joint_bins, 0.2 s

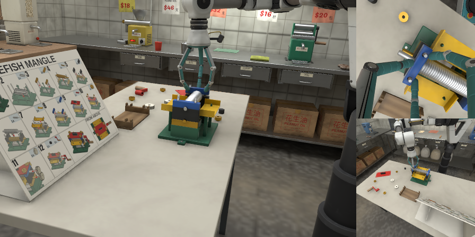R joints 101 106 -108 112 -93 88 126, 276 -499 141, -6 4 -100, 49 87 1, 40, tips 0 -9 200, 31 16 199, -31 16 200. Torso joints 454. Base. Camera 628 553 413, -25 -91 -34, -97 24 6

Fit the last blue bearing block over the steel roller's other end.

127 128 127 131 124 126 131 37 128 128 128 128 128 128 128 128 128 128 128 128 128
